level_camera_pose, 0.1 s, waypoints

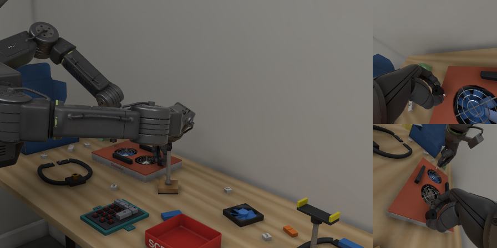R -66 584 1385, 0 100 0, -52 0 86, 20, tips 12 22 105, 20 55 105, 5 55 106, -9 36 47, -18 35 43. L -244 566 1543, 0 100 0, 20 0 -98, 19, tips 12 -23 104, 20 -54 105, 6 -55 105, -9 -36 47, -18 -35 43. Base. Camera 629, 1 31 95, 100 -3 0
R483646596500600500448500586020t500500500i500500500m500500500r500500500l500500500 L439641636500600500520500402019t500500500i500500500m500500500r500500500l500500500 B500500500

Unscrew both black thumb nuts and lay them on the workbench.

R483646597501600500453500588022t500499500i500502500m500502500r500499501l501499501 L439642636499600500519500402003t502487496i499507498m499506498
